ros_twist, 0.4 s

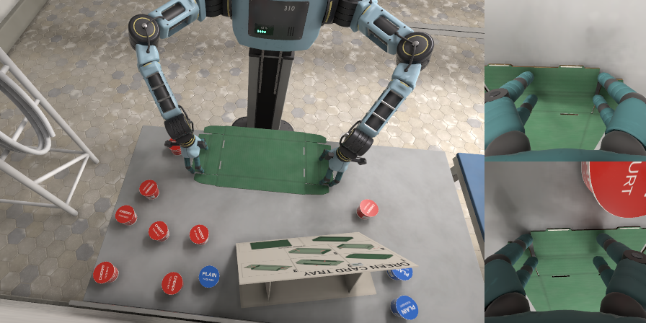R 509 -242 869, -5 17 -98, -100 -2 5, 84, tips 19 -51 131, 19 50 131, -19 50 131, -19 -50 131. L 506 243 869, -5 -17 -98, 100 0 -5, 85, tips 18 51 131, 19 -50 131, -19 -50 131, -19 50 131. Base. Camera 1021 -24 1799, -49 -5 -87, -11 99 1

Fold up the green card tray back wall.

right_twist: {linear: {x: -0.106, y: 0.002, z: 0.001}, angular: {x: 0.00, y: 0.00, z: 0.00}}
right_gripper: {position: 0.080}
right_thumb: {thumb_x: 0.000, thumb_y: 0.003, thumb_z: 0.001}
right_index: {index_x: 0.000, index_y: 0.000, index_z: 0.000}
right_middle: {middle_x: 0.000, middle_y: 0.000, middle_z: 0.000}
right_ring: {ring_x: 0.000, ring_y: 0.000, ring_z: 0.000}
left_twist: {linear: {x: -0.108, y: 0.001, z: 0.001}, angular: {x: 0.00, y: 0.00, z: 0.00}}
left_gripper: {position: 0.068}
left_thumb: {thumb_x: 0.000, thumb_y: -0.003, thumb_z: 0.001}
left_index: {index_x: 0.000, index_y: 0.000, index_z: 0.000}
left_middle: {middle_x: 0.000, middle_y: 0.000, middle_z: 0.000}
left_ring: {ring_x: 0.000, ring_y: 0.000, ring_z: 0.000}
cmd_vel: {linear: {x: 0.000, y: 0.000}, angular: {z: 0.000}}
